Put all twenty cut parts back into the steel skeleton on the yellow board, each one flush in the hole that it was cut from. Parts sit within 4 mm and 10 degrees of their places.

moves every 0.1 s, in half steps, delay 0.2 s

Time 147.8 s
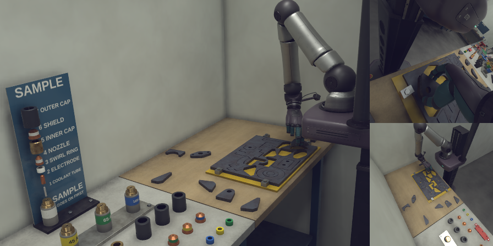C519 R612668659500600500489500401052t515513625i524580625m507580626r490543556l478542551e598533665

R500516500498498499500
R500520500
R502518501
R503510499499500502500
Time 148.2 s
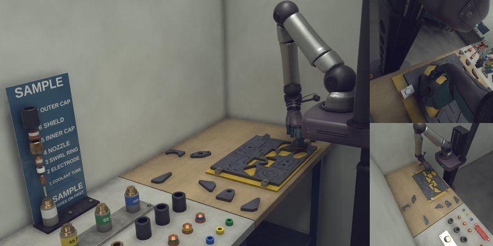C519 R611670659500600500490500401052t515513625i524580625m507580626r490543556l478542551e597534666

hold
hold
hold
Rt501515498i499494499m500492498
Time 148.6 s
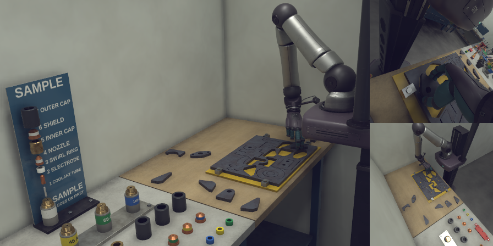C519 R611672659500600499490499400052t515513625i524580625m507580626r490543556l478542551e597537668

Rt499500500i500500501m500499500
Rt500498500i500502500m500502500
R501494498t500496500i500504500m500504500
R496480500t500492500i500508500m500508500r500499502l500499501
R483468500t500494500i500505500m500506500r500500504l501497503
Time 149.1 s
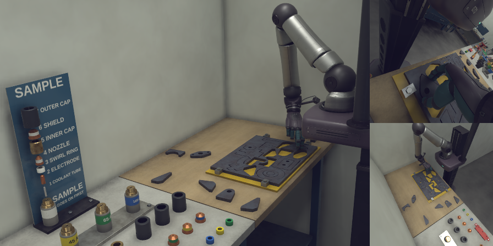C519 R611672659500600499490499401055t515511625i524581626m507581626r490543556l478542551e597537668

R450466502500504500500t500498500r500499504l501498505
R411472504500508500500
R375484508500514500500r500497504
R353492510500516500500r500498505l500501503
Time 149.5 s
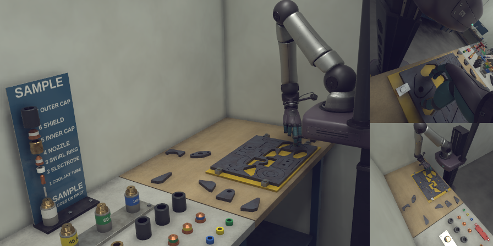C519 R607668659500600499489499401067t515505625i524587626m507587626r490542560l479539555e596533664

R344498511500518500500l500500504
R340500510499520502500l500500502e458518480
R340500510499520502500r500500501l500500501e461522485
R340498510499520502500l501500501
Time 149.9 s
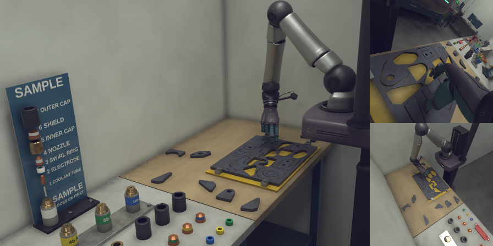C519 R582666661500600499480499402066t515506625i524587626m507587626r490540565l478539559e590533658

R339498511499520502500
R339500511499520502500
R339500511499520502500
R339500511499520502500
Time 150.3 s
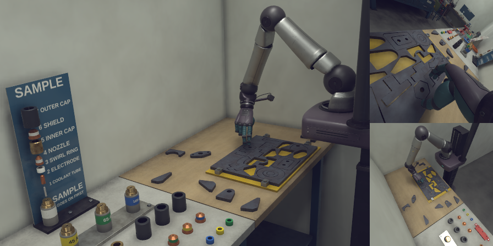C519 R554666663500600499469499405066t515506625i524587626m507587626r490540566l479539560e582537655

R339498511501520503500
R339500511501520503500e453560493
R339498513501520503500
R341500514499520502500
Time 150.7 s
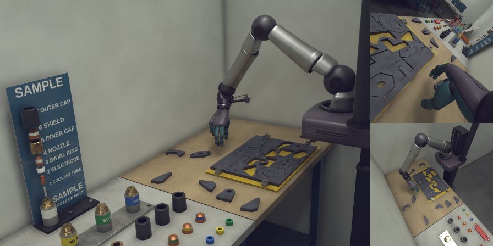C519 R527666665500600498458498409066t515506625i524587626m507587626r490540566l479539560e573545652

R341498514499520502500
R345502514501520503500
R358508512501520503500
R381518510501520503500
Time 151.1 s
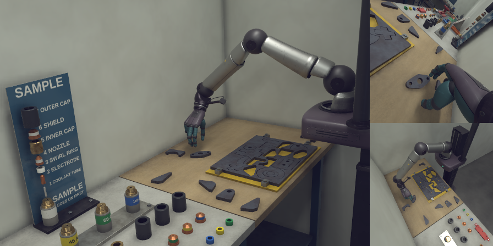C519 R499666667500600498448498415066t515506625i524587626m507587626r490540566l479539560e565558651

R420530508501516503500
R457536507501512503500
R485530507
hold
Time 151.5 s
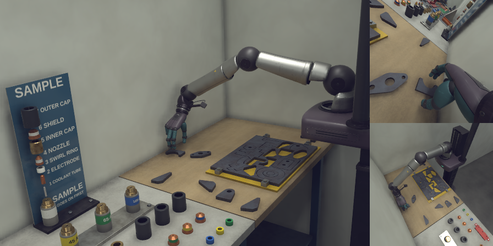C519 R479670668499600498439498420066t515506625i524587626m507587626r490540566l479539560e559575650

hold
hold
hold
R502498501500500500500
hold
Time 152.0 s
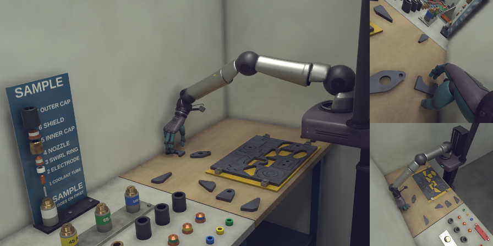C519 R478673669498600498438498422066t515506625i524587626m507587626r490540566l479539560e558579651

R504508501t500511500i500489500m500488500
R506526500
R506532500t500511500i500489500m500488500
R504520500t500510500i500487500m500487500
Rt500510500i500487500m500487500
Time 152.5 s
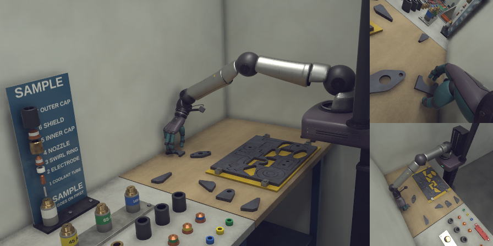C519 R478674669499600498438498422050t515513625i524579626m507579626r490540566l479539560e558581651

R502496501t500510500i500486500m500487500
Rt500511499i500493499m500493499
Rt500509500i500496500m499498499
Rt501508497i499496498m499495497r500500499l500500499
